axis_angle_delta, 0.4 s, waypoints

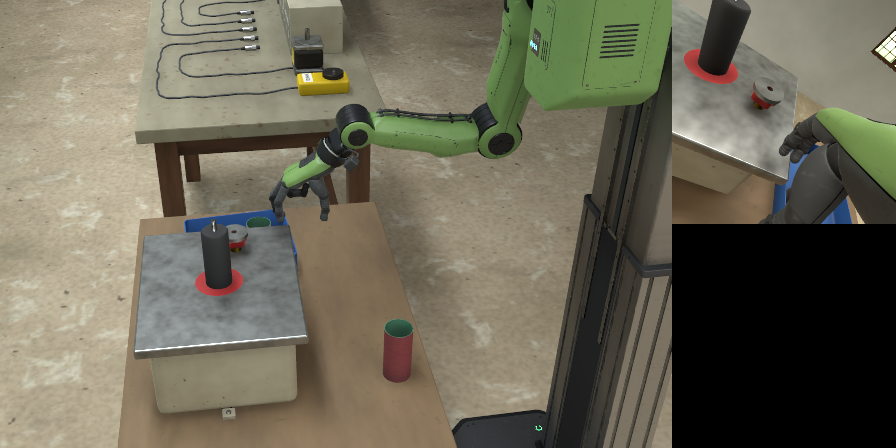R 494 -228 231, 0 -1 -100, 98 -21 0, 71, tips 15 4 124, 24 90 125, 6 90 125, -10 41 66. Base. Camera 658 1244 1170, -13 -83 -55, -99 16 0

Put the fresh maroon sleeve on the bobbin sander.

position: -3.4 6.6 0.0; rotation: 0.02 0.00 1.00 11.2; thumb: 0.0 0.0 0.0; index: 0.0 0.0 0.0; middle: 0.0 0.0 0.0; ring: 0.0 0.0 0.0
base: 0.0 0.0 0.0
